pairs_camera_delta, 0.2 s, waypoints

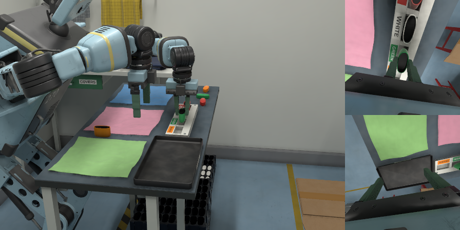R -92 -27 1270, 2 93 38, 18 -37 91, 110. L 36 -13 1552, 1 93 38, 98 6 -17, 25. Base. Camera 642, -2 -93 -38

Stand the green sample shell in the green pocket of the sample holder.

R: position x=+0 y=+0 z=+0 | L: position x=-3 y=+8 z=+4 rotation rx=+0.0 ry=+1.7 rz=+0.7 grip=-2 | base forward=+0 left=+0 turn_left=+0.0
